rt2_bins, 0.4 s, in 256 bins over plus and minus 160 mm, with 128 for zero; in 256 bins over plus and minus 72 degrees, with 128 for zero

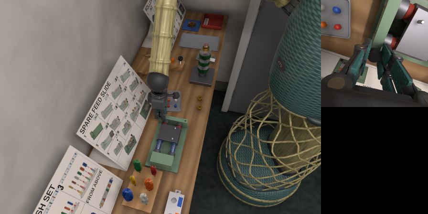R 671 -11 83, 0 0 -100, 31 95 0, 23. Base. Camera 694 617 1021, -2 -58 -82, -99 11 -5

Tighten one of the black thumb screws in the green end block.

0 129 128 128 128 128 45 225 128 128 128
